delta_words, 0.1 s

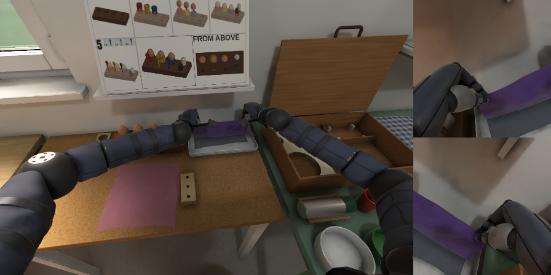R 162 512 596, -14 92 36, -21 -38 90, 0, tips 15 46 125, 16 58 127, 7 45 63, -10 43 56, -22 42 51. L -32 515 568, 25 88 40, 13 38 -91, 0, tips 16 -46 125, 16 -58 126, 6 -45 63, -10 -43 56, -22 -42 51. Base. Head -12 46. Camera 617, 0 72 69, 100 0 0

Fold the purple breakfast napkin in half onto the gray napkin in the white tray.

R left 1 up 12 away 11 tipaway 2 tipleft 1t503524490i505474489m500500500r500500500l500500500 L left 1 up 12 away 11 tipaway 2t501476490i505525489m500500499r500500500l500500500
